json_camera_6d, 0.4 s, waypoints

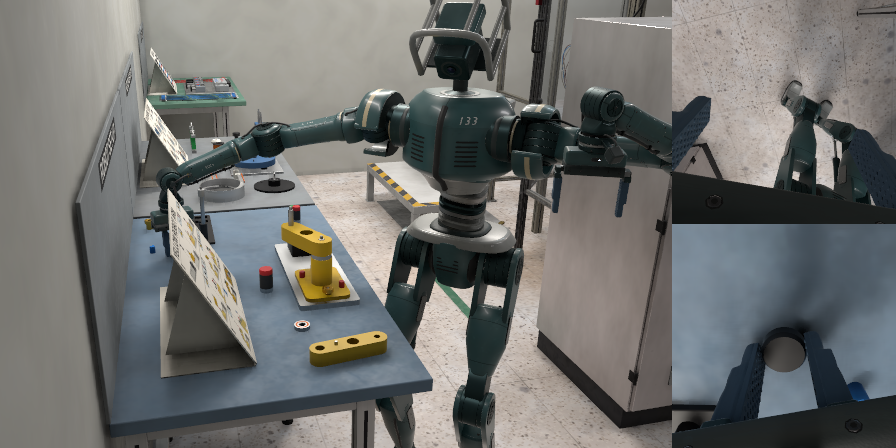R -457 75 1900, 0 93 36, -88 17 -45, 33. L 503 -32 1339, -1 94 35, -98 -8 18, 110. Base. Camera 1608, 0 -94 -35
{"right": {"position": [-0.457, 0.075, 1.900], "rotation": [0.482, 0.315, -0.818, -0.876, 0.168, -0.451], "gripper": 0.033}, "left": {"position": [0.503, -0.032, 1.339], "rotation": [-0.197, 0.345, -0.917, -0.980, -0.076, 0.182], "gripper": 0.110}, "base": [0.000, 0.000, 0.000]}

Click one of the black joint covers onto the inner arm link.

{"right": {"position": [-0.440, 0.038, 1.876], "rotation": [0.481, 0.315, -0.818, -0.877, 0.167, -0.451], "gripper": 0.000}, "left": {"position": [0.503, -0.032, 1.339], "rotation": [-0.197, 0.345, -0.917, -0.980, -0.076, 0.182], "gripper": 0.110}, "base": [0.000, 0.000, 0.000]}
